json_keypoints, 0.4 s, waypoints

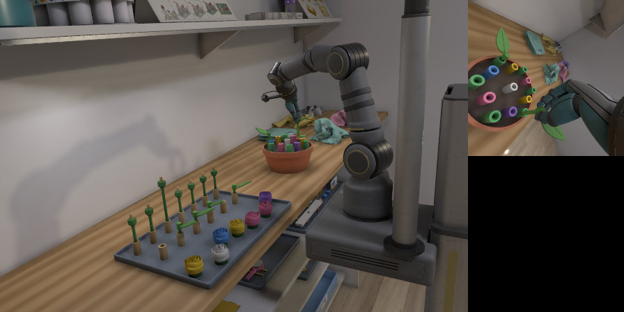R 384 -293 204, -25 -8 -96, 24 -97 2, 7, tips 13 29 105, 20 48 106, 6 49 105. Base. Camera -167 1029 524, 51 -81 -30, -85 -51 -8
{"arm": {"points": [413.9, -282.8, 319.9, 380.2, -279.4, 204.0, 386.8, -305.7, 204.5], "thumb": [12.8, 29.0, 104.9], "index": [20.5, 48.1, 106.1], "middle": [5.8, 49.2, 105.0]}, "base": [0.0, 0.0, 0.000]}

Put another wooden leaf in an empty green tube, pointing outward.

{"arm": {"points": [393.8, -315.2, 317.1, 361.3, -315.8, 201.2, 366.1, -335.2, 201.7], "thumb": [14.8, 37.8, 102.7], "index": [19.4, 42.4, 104.2], "middle": [5.6, 46.7, 104.0]}, "base": [0.3, -0.2, 0.001]}
